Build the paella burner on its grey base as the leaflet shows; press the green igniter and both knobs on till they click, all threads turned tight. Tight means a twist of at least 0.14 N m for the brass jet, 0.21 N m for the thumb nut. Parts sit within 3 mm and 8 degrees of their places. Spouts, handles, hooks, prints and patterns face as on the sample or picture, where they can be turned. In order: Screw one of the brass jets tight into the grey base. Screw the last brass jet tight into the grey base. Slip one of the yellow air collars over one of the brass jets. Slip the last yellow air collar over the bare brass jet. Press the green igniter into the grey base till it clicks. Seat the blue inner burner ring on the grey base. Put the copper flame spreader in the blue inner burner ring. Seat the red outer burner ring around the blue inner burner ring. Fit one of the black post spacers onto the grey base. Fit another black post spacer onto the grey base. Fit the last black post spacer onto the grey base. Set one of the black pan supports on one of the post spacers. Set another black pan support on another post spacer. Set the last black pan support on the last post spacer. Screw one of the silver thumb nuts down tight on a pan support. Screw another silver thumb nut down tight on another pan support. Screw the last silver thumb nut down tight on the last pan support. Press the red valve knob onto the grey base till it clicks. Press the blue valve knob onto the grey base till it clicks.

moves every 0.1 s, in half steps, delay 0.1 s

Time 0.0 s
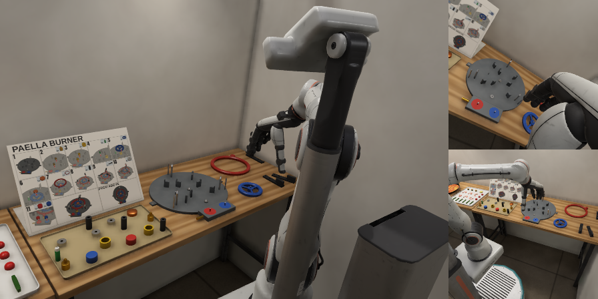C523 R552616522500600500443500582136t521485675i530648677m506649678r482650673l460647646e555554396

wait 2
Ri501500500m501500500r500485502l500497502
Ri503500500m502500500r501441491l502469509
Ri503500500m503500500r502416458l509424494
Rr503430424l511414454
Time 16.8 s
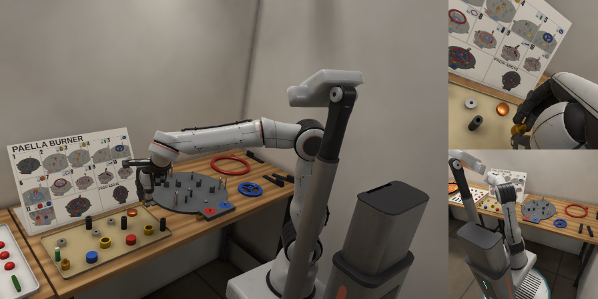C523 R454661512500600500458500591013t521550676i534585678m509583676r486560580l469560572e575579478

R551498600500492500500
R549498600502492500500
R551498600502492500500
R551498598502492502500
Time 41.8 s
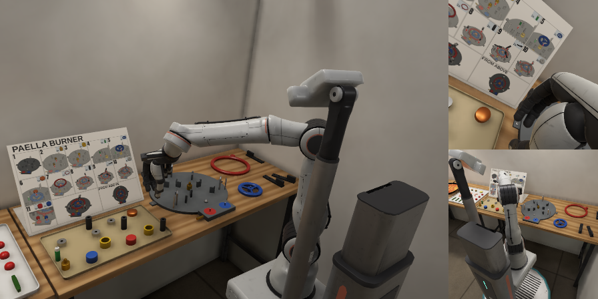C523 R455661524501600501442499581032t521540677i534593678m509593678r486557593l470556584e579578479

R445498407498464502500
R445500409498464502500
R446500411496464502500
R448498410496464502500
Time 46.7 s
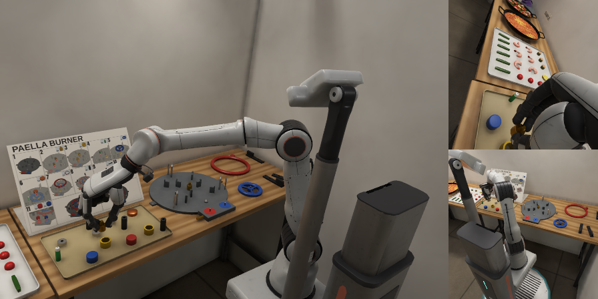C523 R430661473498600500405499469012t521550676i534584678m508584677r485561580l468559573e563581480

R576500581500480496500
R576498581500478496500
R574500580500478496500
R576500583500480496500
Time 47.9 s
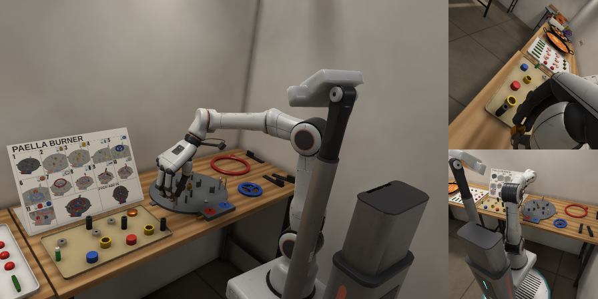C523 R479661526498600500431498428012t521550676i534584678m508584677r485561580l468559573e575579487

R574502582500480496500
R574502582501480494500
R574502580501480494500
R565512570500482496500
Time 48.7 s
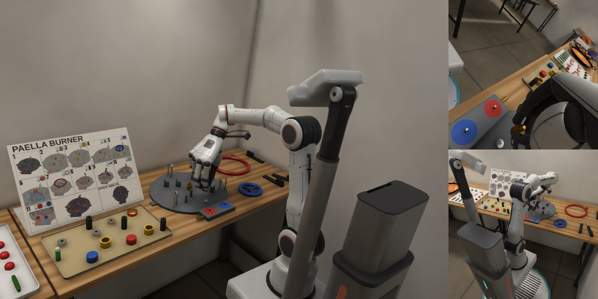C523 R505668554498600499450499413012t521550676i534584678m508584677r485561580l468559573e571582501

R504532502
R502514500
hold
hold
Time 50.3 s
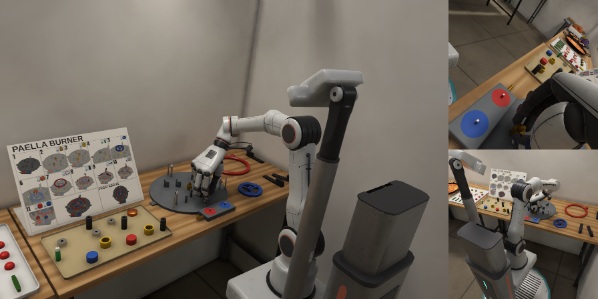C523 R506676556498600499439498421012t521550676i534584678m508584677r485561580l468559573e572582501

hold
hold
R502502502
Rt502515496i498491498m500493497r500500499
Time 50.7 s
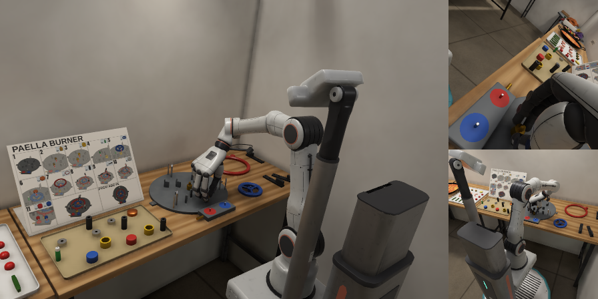C523 R506677555498600499435498424012t521551676i534584678m509584677r485561580l468559573e573582499

R502498502500502500500t501505499i499497499m500497499
Rt500499500i500500499m500501500r500500501
Rt500498500i500501500r500500501
R500496498t500498500i500501500m500501500
R492496483t500498500i500502500m500502500
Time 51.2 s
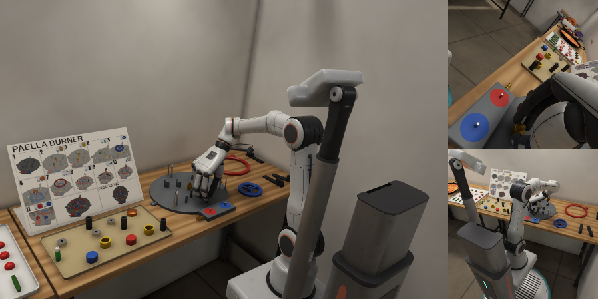C523 R506677556498600499434498425016t521549676i534586678m509586678r486561581l468559573e573582499

R487496469502498498500t500495500i500505500m500505500r500499502l500499502
R491496467t501496500i500505500l501497504
R497498470t502501499r500497509l501498507
R495498472t503506499r500498508
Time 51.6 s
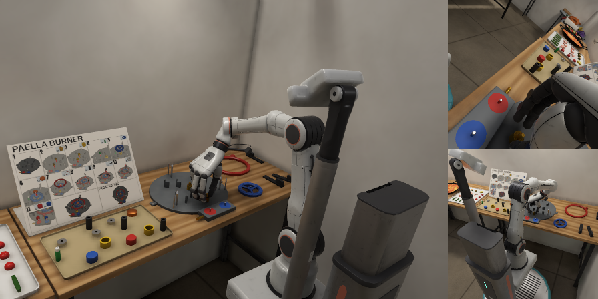C523 R505677552500600501435500424034t519535677i534591678m509591678r486560582l468557575e574581496

R490498475t503510498r500500505l501500503
R480498478498500500500t501513498r500500503l501500502
R473500486t498516497r500500503l501500502
R470500501t494517497l500500502
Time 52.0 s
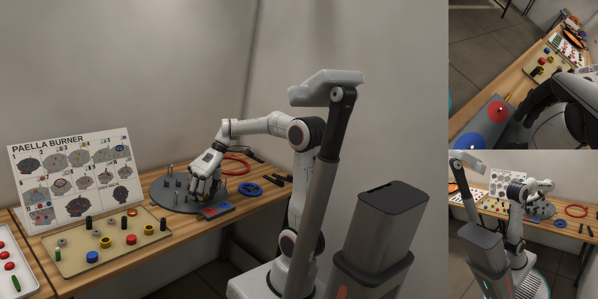C523 R503677547500600500435500424039t527531678i534592678m509591678r486558590l469556580e575580493

R471500515t490511498r500500502l500500503
R482498526t488504499r500499502
R500500526t495498500
R514500523t500494501l501499501
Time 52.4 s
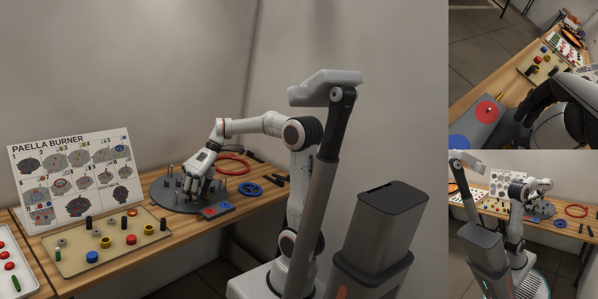C523 R498677549500600500435500424021t520550675i534592678m509591678r486557593l469556584e572581497

R520498516t502492502
R523500508t503489503
R526502502t505486504
R526504494t507485504
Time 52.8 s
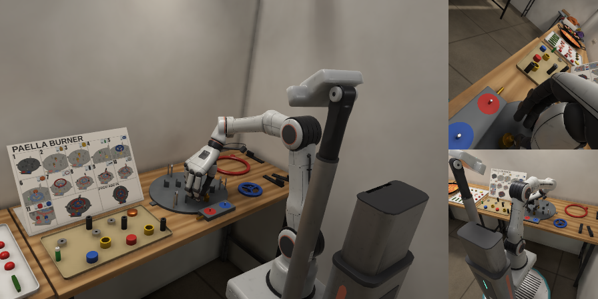C523 R500676553499600500435499424020t516550674i534592678m509591678r486557594l470555585e572582498

R525506488t510486504
R518508482t512490503
R510510477t512495501
R498502476t506502500
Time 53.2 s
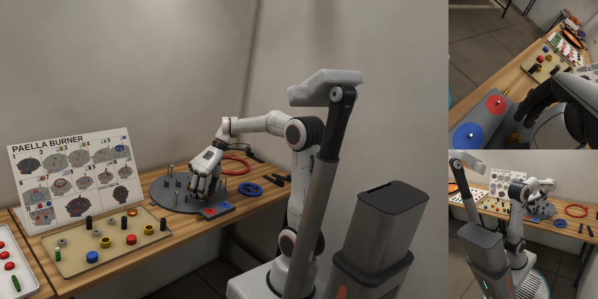C523 R504676551499600501435500424038t522533678i534592678m509591678r486557594l470555585e574581496

R492498477t502504499
R484498483t498506499
R477498490t496508498
R474498502t494509498
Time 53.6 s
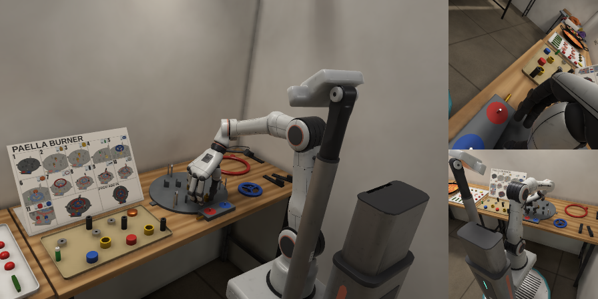C523 R503677547500600500435500424038t530533678i534592678m509591678r486557594l470555585e574580494

R473498517t490509498
R482498528t487506499
R495498533t485500500
R513500529t488495501
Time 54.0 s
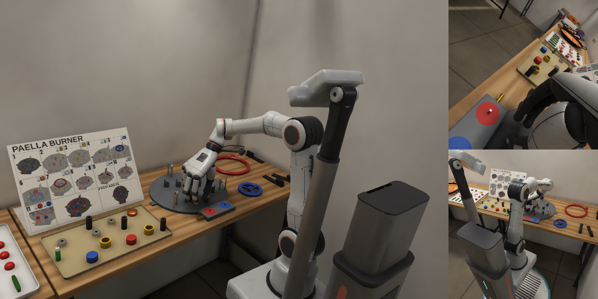C523 R498677548500600499434500425022t527548675i534592678m509591678r486557594l470555585e572581496

R520502522t490490502
R525502512t494488503
R524502502t500489502
R522502494t504492502
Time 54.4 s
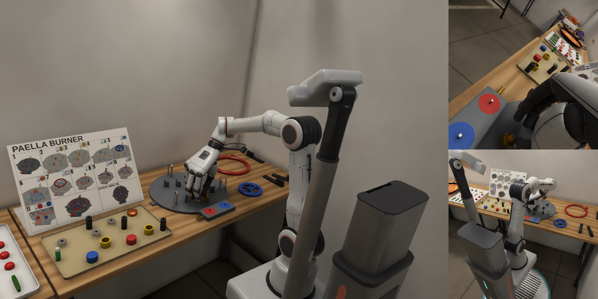C523 R501677553499600500435499424025t513545675i534592678m509591678r486557594l470555585e572582498

R519502488t507495501
R514500483t509499501
R508500479t510503500
R498498476t509507500
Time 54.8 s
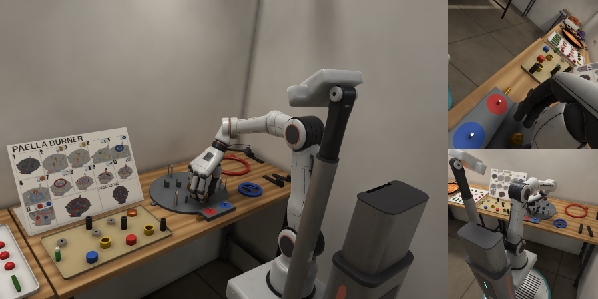C523 R504677551499600500435500424038t515532677i534592678m509591678r486557594l470555585e574581496

R492498475t507510499
R482498480t503513498
R475500488t499515498
R470500501t495515497
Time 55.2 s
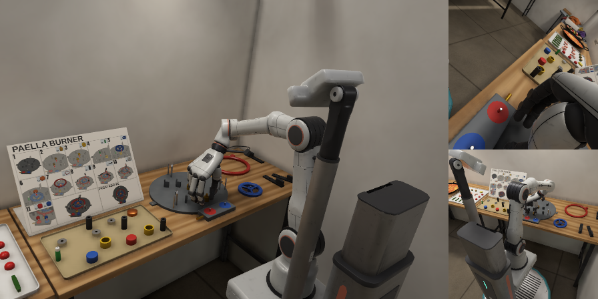C523 R502677547500600500435500424035t530536678i534592678m509591678r486557594l470555585e574580494

R473498515t491510498
R484498526t489504499
R499500528t494498500
R510500525t495494501
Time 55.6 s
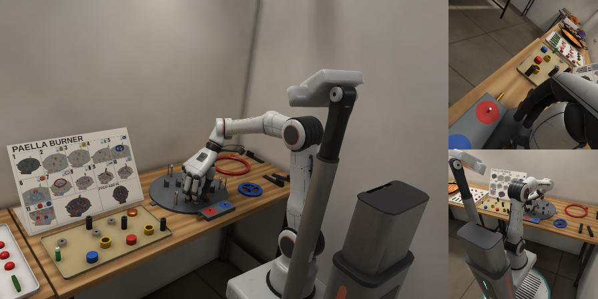C523 R498677549500600500435500424018t523552674i534592678m509591678r486557594l470555585e571582498

R520498520t496490502
R525498510t499489503
R526500502t502486503
R524504494t505486503
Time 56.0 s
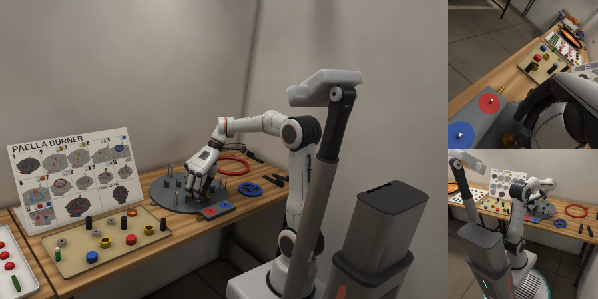C523 R500677553499600500435499424020t515550674i534592678m509591678r486557594l470555585e572582498

R521506488t508488503
R516506482t511492503
R510506477t512497502
R500502476t509503500
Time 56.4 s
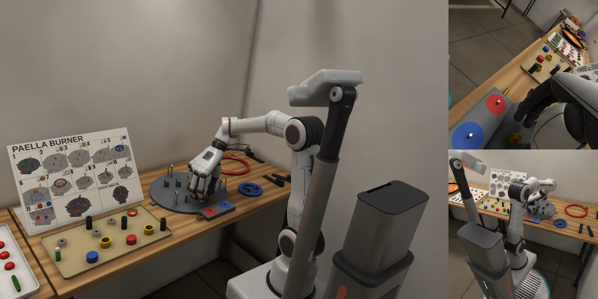C523 R504677551499600501435500424038t518533678i534592678m509591678r486557594l470555585e574581496

R492498477t504507499
R484498481t500509499
R477498488t497511498
R472500503t494511498
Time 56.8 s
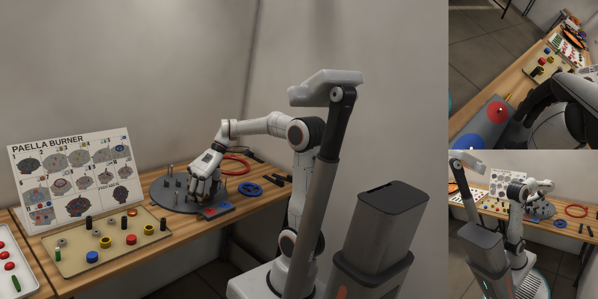C523 R503677547500600500435500424038t529533678i534592678m509591678r486557594l470555585e574580494

R473500517t491509498
R482500526t487505499
R497498530t487498500
R513500527t490494501
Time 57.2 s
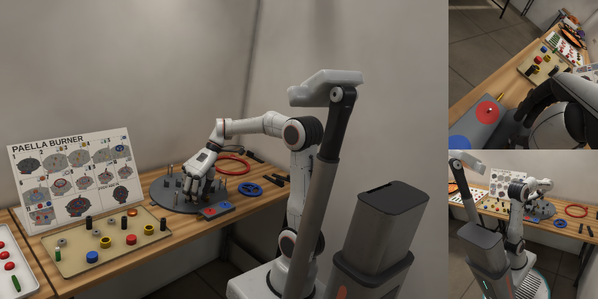C523 R498677549500600499435500424019t525551674i534592678m509591678r486557594l470555585e571582498

R520498522t492489502
R525500510t498489502
R524500502t502490502
R526502504t505492502
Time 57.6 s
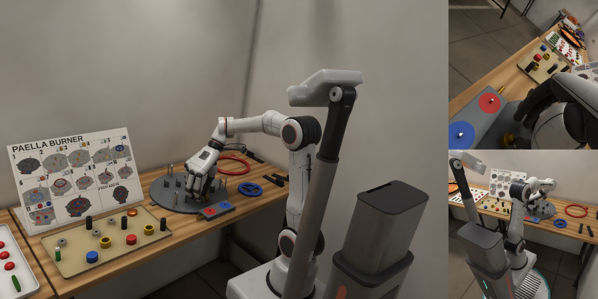C523 R501677553499600500435499424026t513545675i534592678m509591678r486557594l470555585e572582499

R527502508t508495502
R517500506t507499501
Rt504503500
Rt502504499
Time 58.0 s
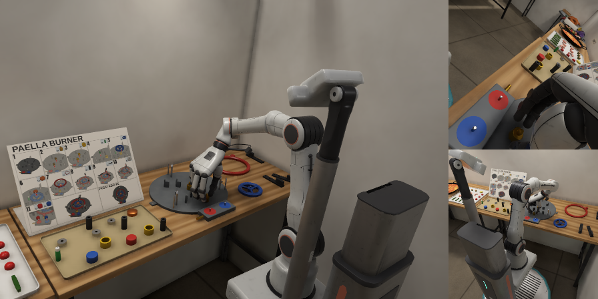C523 R505677554499600500435499424034t520537677i534592678m509591678r486557594l470555585e573581498

hold
R502498498
R499498488
R496496478
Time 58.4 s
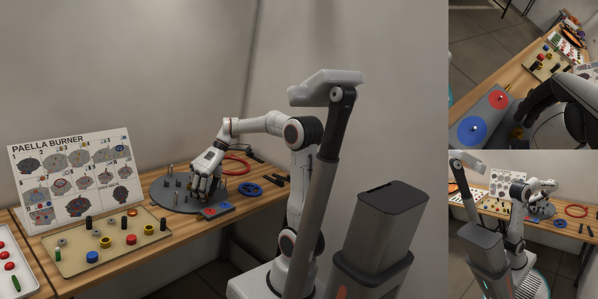C523 R505677554500600500435500424030t522541676i534592678m509591678r486557594l470555585e573581498

R498496474t500501500
R502498474
R497500472t501508499
R489500473t501510499
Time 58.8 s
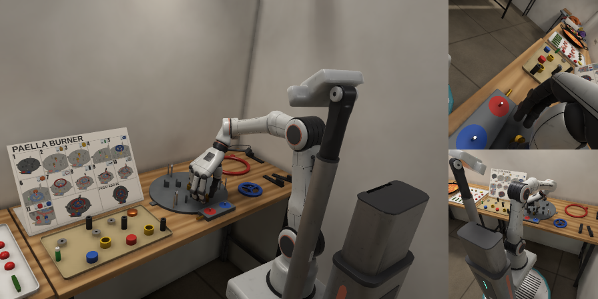C523 R505677550500600501435500424036t521534678i534592678m509591678r486557594l470555585e574580495

R478500478t499512498
R469500487t497512498
R466500503t495508498
R470500519t494504499
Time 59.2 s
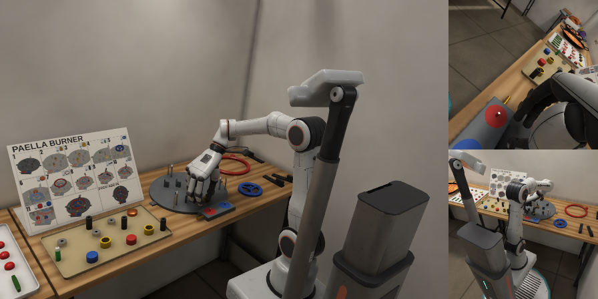C523 R501677545500600500435500424027t526544676i534592678m509591678r486557594l470555585e574580493

R486500527t499497501
R501498530t500494501
R513498527
R522500520t501494501
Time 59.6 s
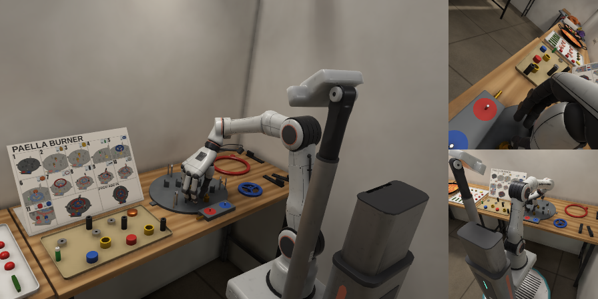C523 R497677551500600500435500424024t520547676i534592678m509591678r486557594l470555585e571582499

R529502509t502493501
R530502499t503492502
R527502489t505492502
R523504484t507494502
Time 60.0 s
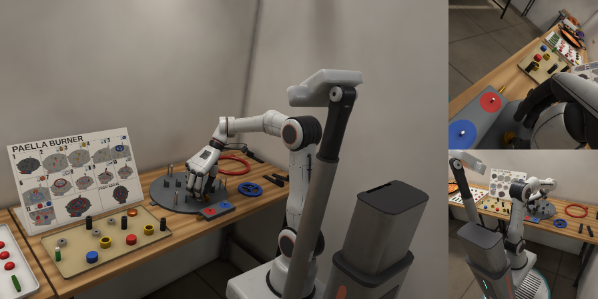C523 R501676553499600500435500424028t517543676i534592678m509591678r486557594l470555585e572581498

R516504478t508497501
R508504475t506502500
R498500474t503505499
R489498473t501507499
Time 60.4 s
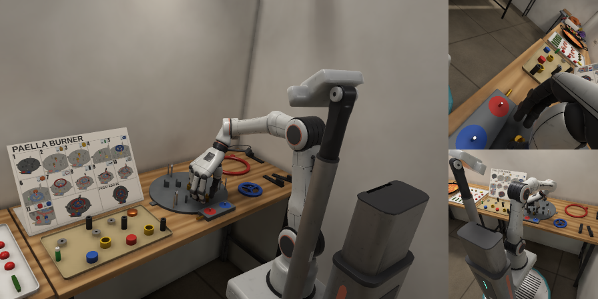C523 R505677550499600500435500424037t524534678i534592678m509591678r486557594l470555585e574581495

R480498478t499508499
R471500487t496508499
R464500503t495505499
R464500521t492504499
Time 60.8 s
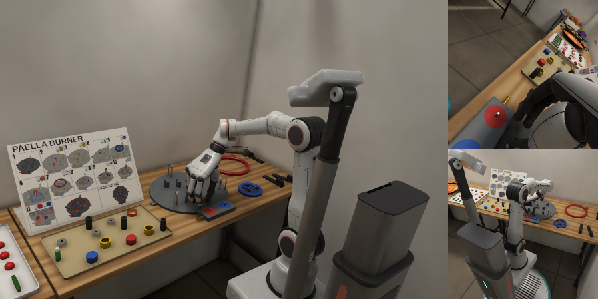C523 R500677545500600500435500424028t527542677i534592678m509591678r486557594l470555585e573581494

R482500540t496500500
R505498550t498498500
R530498541t500497500
R545498526
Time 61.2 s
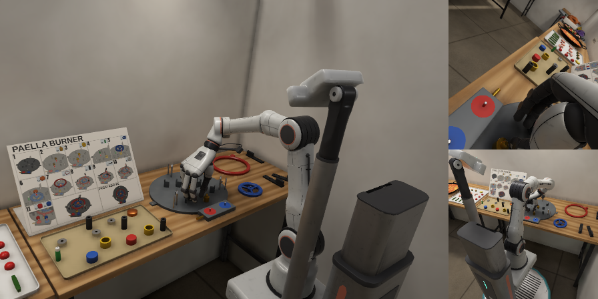C523 R497677553500600500435500424027t521543676i534592678m509592678r486557594l470555585e570582500

R539502512500490500500
R522502500500478500500
R514504497502474498500
R512504495502476498500
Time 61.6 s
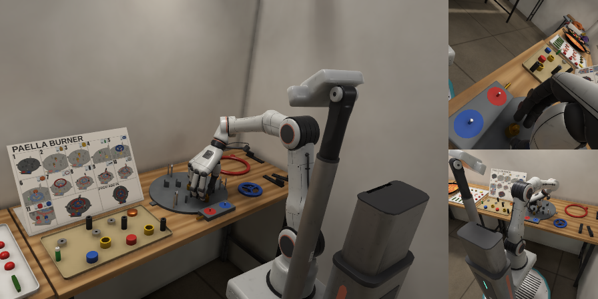C523 R504677556499600500441499419029t521541676i534592678m509592678r486557594l470555585e570583502

R508502497500484498500
hold
hold
hold
